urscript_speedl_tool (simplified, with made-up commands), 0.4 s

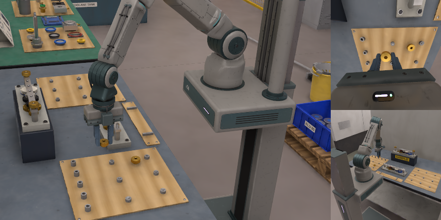R -153 771 1269, 0 100 0, 92 0 40, 29. Base. Camera 870, 2 46 89, 100 -5 0

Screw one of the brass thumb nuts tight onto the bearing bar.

speedl(in_tool([0.118, 0.090, -0.012, 0.01, -0.01, -1.39]), a=5)
rq_move(255)
set_base([0.000, 0.000, 0.000])
